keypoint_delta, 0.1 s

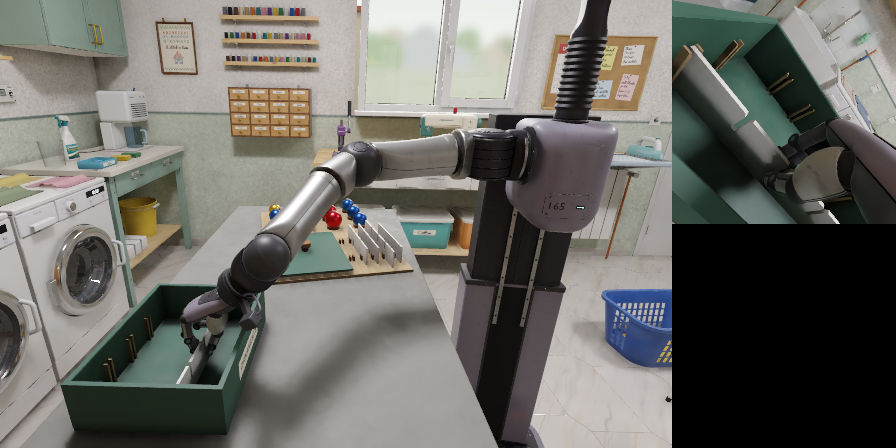R -210 402 502, -8 100 6, -100 -8 4, 1, tips 12 32 105, 20 46 106, 5 46 105, -9 35 51. Base. Camera 1315, 1 34 94, 100 -2 0

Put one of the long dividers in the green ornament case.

R500501500495500501504501501t501504499i500498499m501499499r500500500 B500500500
